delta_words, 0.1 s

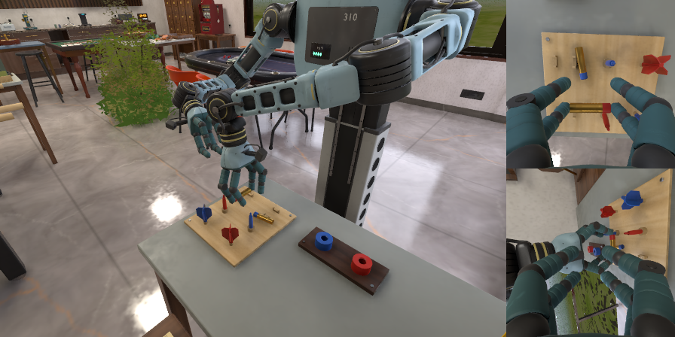R -108 317 622, 45 36 -81, -18 93 32, 26, tips 19 -21 131, 19 21 131, -19 21 131, -19 -21 131. L -24 404 531, 17 97 -16, -69 0 -72, 46, tips 19 31 131, 19 -31 131, -19 -34 132, -19 34 132. Base. Camera 487, -1 53 85, 100 2 0

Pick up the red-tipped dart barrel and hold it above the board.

R right 10 down 11 near 23 tipaway 0 open 1t500500499i500500500m500500500r500500500 L left 19 up 38 away 6 tipaway 10 cw 6 tipleft 7t500500500i500500499m500508499r500492499 B500500500
